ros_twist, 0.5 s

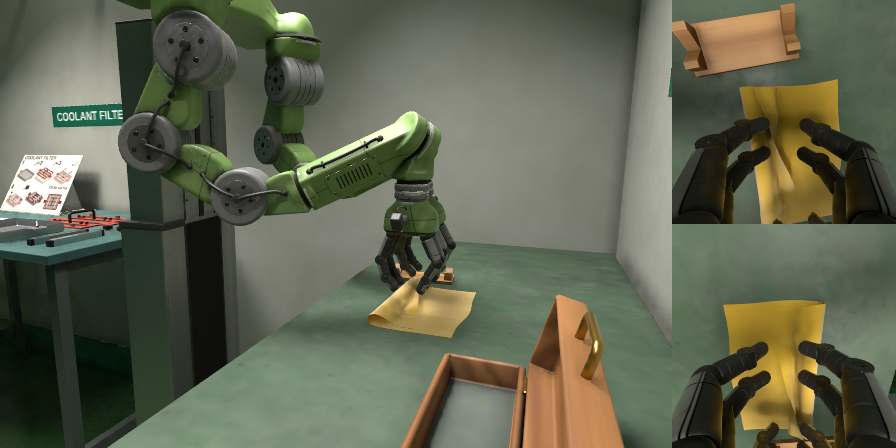R 429 -90 66, 1 0 -100, -100 9 0, 32, tips 18 -24 147, 18 24 146, -18 23 147, -18 -24 147. L 438 44 60, 11 8 -99, 97 -22 9, 31, tips 18 24 147, 18 -23 147, -18 -23 146, -18 23 147. Base. Camera 566 -895 311, -32 93 -17, 95 33 0

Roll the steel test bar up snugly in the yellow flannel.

right_twist: {linear: {x: 0.051, y: -0.141, z: 0.024}, angular: {x: 0.00, y: 0.00, z: 0.00}}
right_gripper: {position: 0.048}
right_thumb: {thumb_x: 0.000, thumb_y: -0.021, thumb_z: 0.000}
right_index: {index_x: 0.000, index_y: 0.020, index_z: 0.000}
right_middle: {middle_x: 0.000, middle_y: 0.021, middle_z: 0.000}
right_ring: {ring_x: 0.000, ring_y: -0.021, ring_z: 0.000}
left_twist: {linear: {x: -0.005, y: -0.037, z: 0.032}, angular: {x: 0.52, y: -0.65, z: -0.74}}
left_gripper: {position: 0.047}
left_thumb: {thumb_x: 0.000, thumb_y: 0.020, thumb_z: 0.000}
left_index: {index_x: 0.000, index_y: -0.021, index_z: 0.000}
left_middle: {middle_x: 0.000, middle_y: -0.021, middle_z: 0.000}
left_ring: {ring_x: 0.000, ring_y: 0.020, ring_z: 0.000}
cmd_vel: {linear: {x: 0.000, y: 0.000}, angular: {z: 0.000}}
